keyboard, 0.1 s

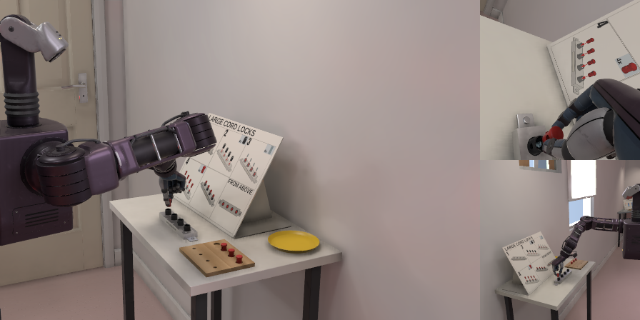R -195 527 1523, 0 100 0, 26 0 97, 2, tips 13 30 105, 13 52 105, 6 37 58, -8 35 52, -18 34 46. Base. Camera 583, 1 25 97, 100 -2 0

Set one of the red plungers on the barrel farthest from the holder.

> f1 x2
